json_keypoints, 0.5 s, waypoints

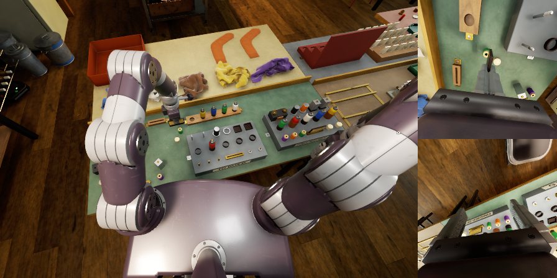R 263 -455 238, 0 -1 -100, 0 100 -1, 94. L 492 161 136, 1 1 -100, -97 -26 -1, 4. Base. Head 0 62. Camera 7 -1 859, 47 0 -88, 0 -100 0
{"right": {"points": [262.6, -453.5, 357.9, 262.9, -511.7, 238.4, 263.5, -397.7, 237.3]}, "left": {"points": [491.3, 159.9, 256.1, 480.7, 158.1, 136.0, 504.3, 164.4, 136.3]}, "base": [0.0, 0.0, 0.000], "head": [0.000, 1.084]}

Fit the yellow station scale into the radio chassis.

{"right": {"points": [262.4, -453.8, 357.8, 262.9, -512.0, 238.3, 263.5, -398.0, 237.2]}, "left": {"points": [404.1, -3.4, 309.4, 394.5, -5.6, 189.4, 413.8, -0.3, 189.4]}, "head": [-0.002, 1.084]}
